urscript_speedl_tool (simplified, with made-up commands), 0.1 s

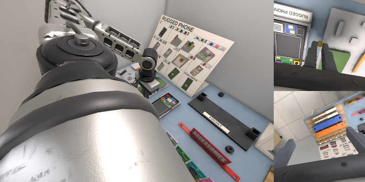R 333 -15 -256, 0 100 0, -40 0 92, 110. L 42 450 360, 0 100 1, -58 0 81, 11. Base. Head 66 49. Camera 506, 0 76 66, 100 0 0

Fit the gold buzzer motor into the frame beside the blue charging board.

right: speedl(in_tool([0.000, 0.000, 0.000, 0.00, 0.00, 0.00]), a=5)
right: rq_move(0)
left: speedl(in_tool([0.011, -0.113, 0.048, 0.00, 0.00, 0.00]), a=5)
left: rq_move(234)
set_base([0.000, 0.000, 0.00])
set_head([0.00, 0.00])
